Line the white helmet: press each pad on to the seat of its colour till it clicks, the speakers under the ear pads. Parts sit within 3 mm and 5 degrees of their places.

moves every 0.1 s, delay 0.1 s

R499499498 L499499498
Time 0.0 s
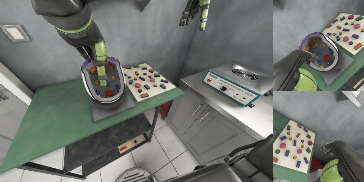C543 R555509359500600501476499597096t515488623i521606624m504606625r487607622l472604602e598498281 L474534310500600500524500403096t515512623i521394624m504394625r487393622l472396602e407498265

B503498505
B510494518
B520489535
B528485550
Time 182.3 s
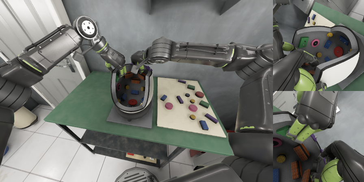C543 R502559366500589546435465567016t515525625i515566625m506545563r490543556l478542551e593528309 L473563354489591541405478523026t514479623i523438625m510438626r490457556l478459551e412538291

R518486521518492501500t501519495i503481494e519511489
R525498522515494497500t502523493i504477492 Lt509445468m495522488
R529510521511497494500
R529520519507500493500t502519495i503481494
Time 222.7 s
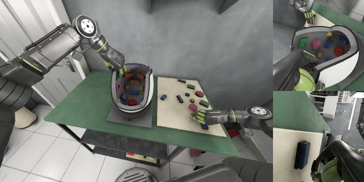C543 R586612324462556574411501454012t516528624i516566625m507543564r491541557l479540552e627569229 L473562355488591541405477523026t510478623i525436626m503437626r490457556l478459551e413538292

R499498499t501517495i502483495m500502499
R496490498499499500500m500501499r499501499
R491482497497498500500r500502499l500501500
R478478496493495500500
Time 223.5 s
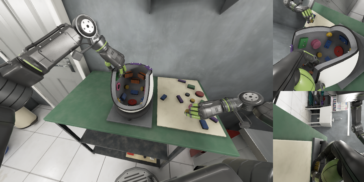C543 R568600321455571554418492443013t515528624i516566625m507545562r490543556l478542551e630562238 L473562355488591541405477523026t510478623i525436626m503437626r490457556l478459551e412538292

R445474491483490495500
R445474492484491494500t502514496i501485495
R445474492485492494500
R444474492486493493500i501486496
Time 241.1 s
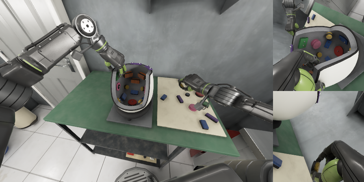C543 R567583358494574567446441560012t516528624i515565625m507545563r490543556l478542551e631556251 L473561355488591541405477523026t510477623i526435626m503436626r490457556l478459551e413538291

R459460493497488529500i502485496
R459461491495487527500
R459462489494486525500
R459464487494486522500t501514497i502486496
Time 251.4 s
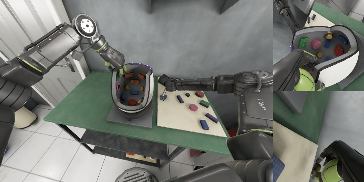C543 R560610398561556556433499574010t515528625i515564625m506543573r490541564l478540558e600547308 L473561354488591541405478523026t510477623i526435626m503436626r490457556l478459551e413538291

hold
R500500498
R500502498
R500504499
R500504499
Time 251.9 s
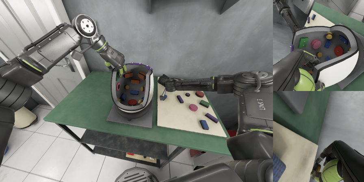C543 R560611398561557556433499574010t515528625i515564625m506543573r490541564l478540558e600548308 L473561354488591541405478523026t510477623i526435626m503436626r490457556l478459551e413538291

R500504499
R500504499
R500504499
R500504499
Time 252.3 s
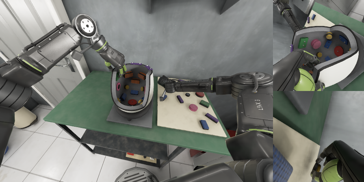C543 R561613398561556556433499574010t515528625i515564625m506543573r490541564l478540558e600549309 L473561354488591541405478523026t510477623i526435626m503436626r490457556l478459551e413538291

R500504498
R500503498
R500502499
R499502499
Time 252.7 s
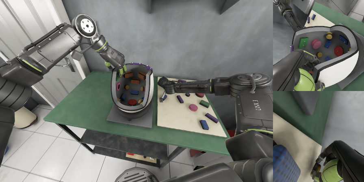C543 R561616398561557556433499574010t515528625i515564625m506543573r490541564l478540558e599550309 L473561354488591541405478523026t510477623i526435626m503436626r490457556l478459551e413538291

R499502499
R500502499
R500502498
R500501498
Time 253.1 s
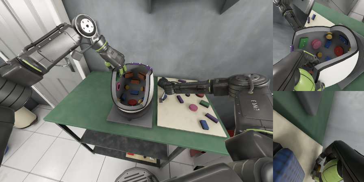C543 R560617398561556556433499574010t515528625i515564625m506543573r490541564l478540558e599551310 L473561354488591541405478523026t510477623i526435626m503436626r490457556l478459551e413538291

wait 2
Rt500501500i500499500
Rt500501500
Rt500498500i500502500
Rt500496500i500504500
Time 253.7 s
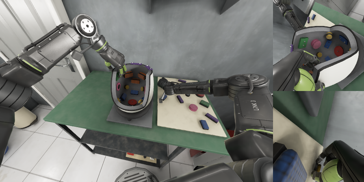C543 R560617398561556556433499574010t514528625i515564626m506543573r490541564l478540558e599551310 L473561354488591541405478523026t510477623i526435626m503436626r490457556l478459551e413538291

Rt500493500i500508500
Rt501491500i500512500m500500501r500500501l500500501
Rt501494500i500513500
Ri500511500
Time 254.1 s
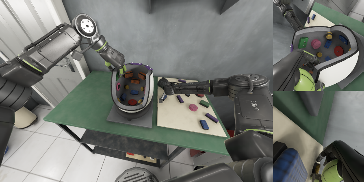C543 R560618398561556556433499574021t514521625i515571625m506543573r490541565l478540558e599551310 L473561354488591541405478523026t510477623i526435626m503436626r490457556l478459551e413538291

Rm500500501
Rr500499501l501499501
R500498499i500504500
R500495499t502505499i501497500
R500490499t502516497i502485498m500500498r500500498l500500498
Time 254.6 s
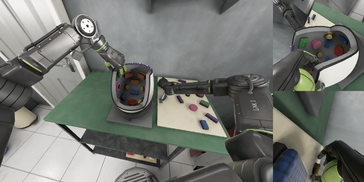C543 R560618398561556556433499574027t514519625i515579625m506543574r490540566l479539559e599551310 L473561354488591541405478523026t510477623i526435626m503436626r490457556l478459551e413538291

R500486499t503529492i503470494m500500497r500500497
R500486499t499495501i499500501m500500499r500500499l500500499
R500487500i498509502m500500502r500500502l500500502
R500490499i498515503r500500502l500500502
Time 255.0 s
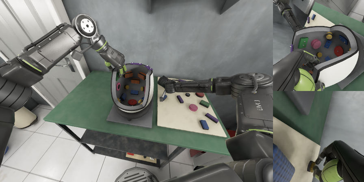C543 R560613398560556556433499574000t517539621i517559622m506543572r490540564l479539558e600549309 L473561354488591541405478523026t510477623i526435626m503436626r490457556l478459551e413538291

R500494499t500492501e497495502
R500497499
hold
hold
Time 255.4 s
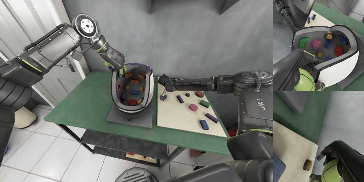C543 R561611398561556556433499574023t515520625i515574625m506543574r490540566l479539560e600547308 L473561354488591541405478523026t510477623i526435626m503436626r490457556l478459551e413538291

R501498500499501504500
R503497502499501509500
R505495503499501511500
R506495503499502511500
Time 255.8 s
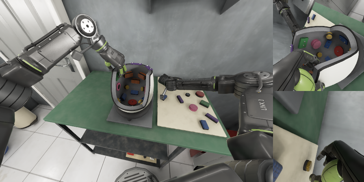C543 R561611398557561555433495574024t515520625i515574625m506543574r490540566l479539560e601548307 L473561354489591541405478523026t510476623i526435626m503436626r490457556l478459551e413538291

R504495502499502509500
R502497501499501507500
hold
R500498499
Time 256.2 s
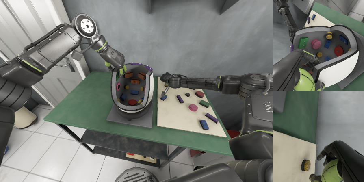C543 R562610400549569553436487576024t515520625i515574625m506543574r490540566l479539560e604548305 L473561354488591541405478523026t510477623i526435626m503436626r490457556l478459551e413538291

hold
hold
R500505499
R500511498
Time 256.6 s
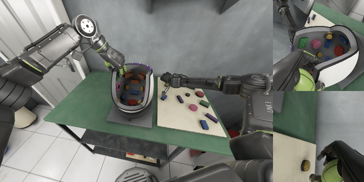C543 R563610400549570553436487576024t515520625i515574625m506543574r490540566l479539560e604548305 L473561354488591541405478523026t510476623i526435626m503436626r490457556l478459551e413538291

R500512498
R500510499501500501500t500502500i500499500
R499507499t501508499i501494499m500500499r500500499l500500499
R499505499t500506500i500495500m500501500r499500500l501500500
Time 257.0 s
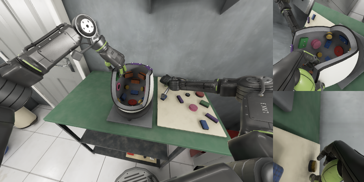C543 R563615400548570553437486576023t515520625i515573625m506543574r490540566l479539560e604551306 L473561354488591541405478523026t510477623i526435626m503436626r490457556l478459551e413538291

Rt500505500i500496500
R500500498t500503500i500497500l500500501
Rt501504500i500496500
Rt501512497i501488497m500500499r500500499l500500499
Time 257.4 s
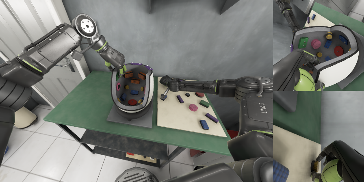C543 R562616400548570553437486576015t514526624i515569625m506544574r490540566l479539560e603552306 L473561354488591541405478523026t510477623i526435626m503436626r490457556l478459551e413538291

Rt503526491i503475491m500500497r500500497l501500497
Rt504529489i505473489
Rt503521493i504480493m500500497r500500497l501501497
R500498499t503519494i502481494m500500497r500500497l501501497
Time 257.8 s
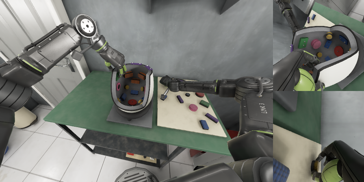C543 R563616400548570553437486576011t514529624i519567625m507544572r490540563l479539557e603552306 L473561354488591541405478523026t510477623i526435626m503436626r490457556l478459551e413538291

R500498498t504523492i499475491m500500497
R500493499t505523492i502477492m500500497r500500497l500500498
R499486499t503518494i502482494m500500497r500501497l500500498
R499484499t503516495i502484495m500500497l500500498e499489500
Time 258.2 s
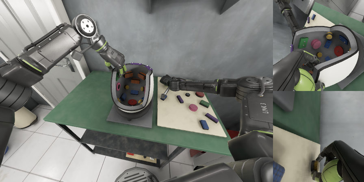C543 R563614400548570553437486576012t515529624i517566625m507544568r490540560l479540554e604551306 L473561354488591541405478523026t510477623i526435626m503436626r490457556l478459551e413538291

R500489499t502515495i500485495m500500497r500501497l500501498e498492500 Le502499501
Rt503515496m500500497r500501498l500501498
R500498499i501486496
Rm500501498r500501499l500501499
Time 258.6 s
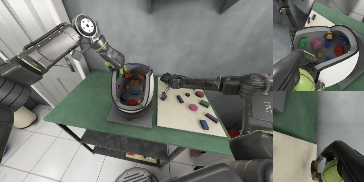C543 R563611400548570553437486576012t515528624i515566625m507544564r490541557l478541552e604548305 L473561354488591541405478523026t510476623i526436626m503436626r490457556l478459551e413537291

R499497498t502517495i503485496r500501499
R497488497
R495477496502499502500
R487468493503497507500
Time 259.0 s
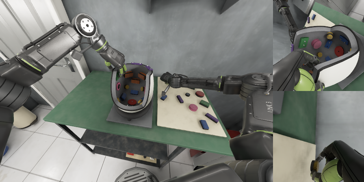C543 R562608399548570553437485576013t516528624i516567625m507545563r490542556l478542551e604547305 L473561354488591541405477523026t509476623i526436626m503435626r490457556l478459551e412537291

R480462489504496511500
R473455485506495513500t501517495i502484495r500501500
R469452483506494514500t501519494i502481494e510493489
R468451481506493515500e508491490
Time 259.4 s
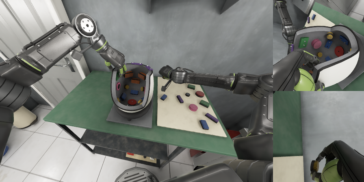C543 R552591395532572562435469570013t515528624i516566625m507545563r490542556l478542551e609545300 L473561354488590541405477523026t509476623i526436626m503435626r490457556l478459551e412537291

R468451479506492515500i502483494e507494491
R468453478505492514500i502482494e504495494
R468454477505492514500t502523492i503478492e503494495
R466456475504491514500t502522493i503480493r499501499
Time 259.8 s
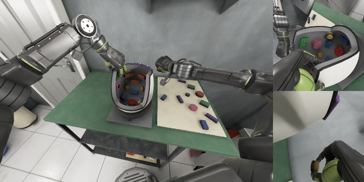C543 R537570386508571570437449558013t515528624i515566625m507545563r490543556l478542551e612542296 L473561354488590541405477523026t509476623i526436626m503436626r490457556l478459551e412537291

R467459473502491513500t502517495i503484495
R469464473500492511500
R471471473498493510500i503485496
R473478474496493510500
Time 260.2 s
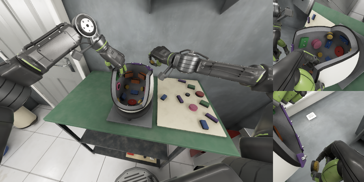C543 R522553375486569571440437549013t515528624i516566625m507545563r489543556l478542551e613539294 L473561354488590541405477523026t509476623i526436626m503435626r490457556l478459551e412537291

R474484474493493509500e495491503
R474491472490494508500t502516495e494489504
R474497470487495508500i501484495e493490505
R474505467483495506500
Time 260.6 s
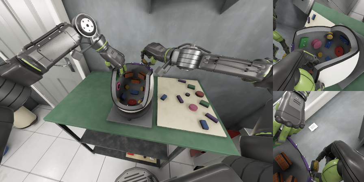C543 R510548362470574560444435552013t515528624i516567625m507545563r489543556l478542551e611536295 L473561354488590541405477523026t509476623i526436626m503435626r490457556l478459551e413537291

R475512465480496504500
R477517466480497501500t502519494i503481494
R480523467480498498500t502518495i503483495
R483526470481499496500t502517495i503484495
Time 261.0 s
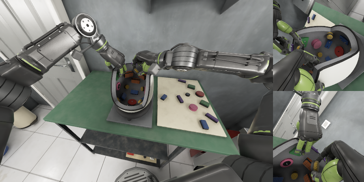C543 R499555347464586535444450566013t515528624i515566625m507545563r489543556l478542551e607532299 L473561354488590541405477523026t509476623i526436626m503435626r490457556l478459551e413537291

R485528473482499494500
R486529478485500494500e482492513
R485529482486502495500
R483531487486504496500 Lt511447470
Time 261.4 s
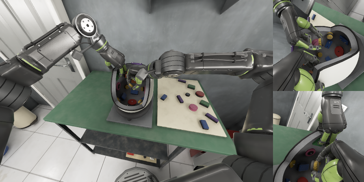C543 R493569336471595511441473576013t515528624i516566625m507545563r489543556l478542551e600529304 L473561354488590541405477523026t509476623i526436626m503435626r490457556l478459551e413537291

R481533493485507497500t502518495i502483495
R481531501484512500500
R483527507485515504500
R489521510487515506500e486511510
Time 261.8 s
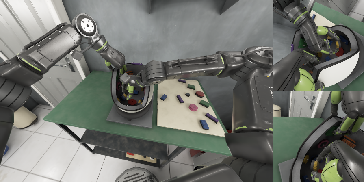C543 R485583334472596492452494588013t515528624i516566625m507545563r489543556l478542551e589530313 L473561354489590541405478523026t509476623i526436626m503435626r490457556l478459551e413537291

R494514511489514506500
R496509507493510504500
R496505502496506502500t502516495i501484495
R497502499499503501500
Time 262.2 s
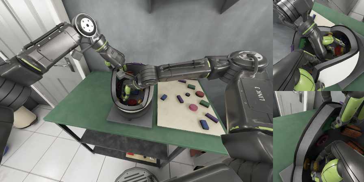C543 R482589338463591484468504595013t515528624i516566625m507545563r489543556l478542551e585534316 L473561354489591541405478523026t509476623i526436626m503435626r490457556l478459551e413537291

hold
hold
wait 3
R501499499
hold
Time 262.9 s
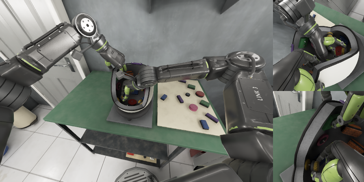C543 R481589338462591484470504595013t515528624i515566625m507545563r489543556l478542551e584535316 L473561354489590541405478523026t509476623i526436626m503435626r490457556l478459551e413537291

hold
hold
R499498499500501500500
R498498500501501501500
R497498499501501501500
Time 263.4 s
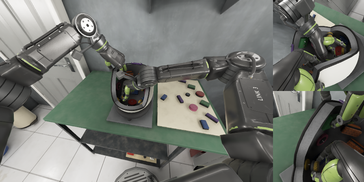C543 R481589338462591484470504595013t515528624i515566625m507545563r489543556l478542551e584535316 L473561354489590541405478523026t509476623i526436626m503435626r490457556l478459551e413537291

R497500497
R497500497
R497500498
R496500498
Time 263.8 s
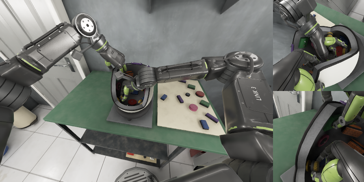C543 R480589338461591485471503596013t515528624i515566625m507545563r489543556l478542551e583535317 L473561354489590541405478523026t509476623i526436626m503435626r490457556l478459551e413537291

R496500497
R496500497
R497500497
hold
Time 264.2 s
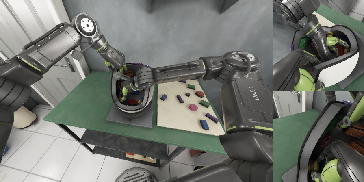C543 R479590337461591485471503596013t514528624i515566625m507545563r489543556l478542551e581535318 L473561354489590541405478523026t509476623i526436626m503435626r490457556l478459551e413537291

Rt503521493i504480493
Rt503525491i504476491
Rt503529489i505472488
Rt503524492i504477492
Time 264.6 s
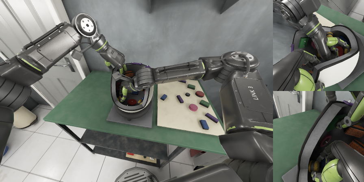C543 R478590337461591485471503596012t514528624i515566625m507545563r489543556l478542551e581535318 L473561354488590541405477523026t509476623i526436626m503435626r490457556l478459551e413537291

Rt501508498i501492498
Rt502499500i499502500
Rt502497500i499504500
Rt501495500i499505500
